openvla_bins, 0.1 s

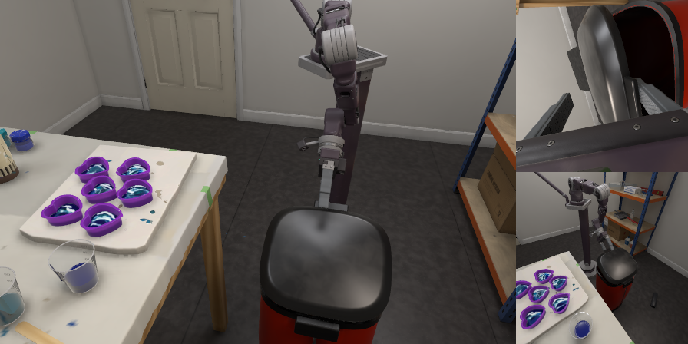R 166 92 890, -18 95 -27, 13 30 94, 98. Camera 1331, 0 -81 -58

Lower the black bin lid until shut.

130 136 141 131 128 129 227
